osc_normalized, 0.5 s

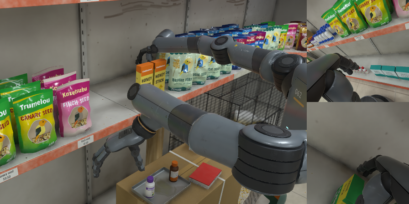R 524 -861 995, 8 -13 -99, 55 -82 16, 96, tips 17 -13 122, 29 106 123, 6 107 125, -13 40 67. L 606 -22 980, 0 0 -100, -100 0 0, 96, tips 17 13 122, 29 -106 123, 6 -107 125, -18 -107 121. Camera 570 697 1513, -6 -91 -42, -100 4 5

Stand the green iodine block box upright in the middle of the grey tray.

[-0.042, 0.070, -0.074, 0.085, 0.046, 0.012, -1.00, 0.000, 0.000, 0.000, 0.000, 0.000, 0.000, 0.000, 0.000, 0.000, 0.000, 0.000, 0.000, 0.000, 0.000, 0.000, 0.000, 0.000, 0.000, -1.00, 0.000, 0.000, 0.000, 0.000, 0.000, 0.000, 0.000, 0.000, 0.000, 0.000, 0.000, 0.000]
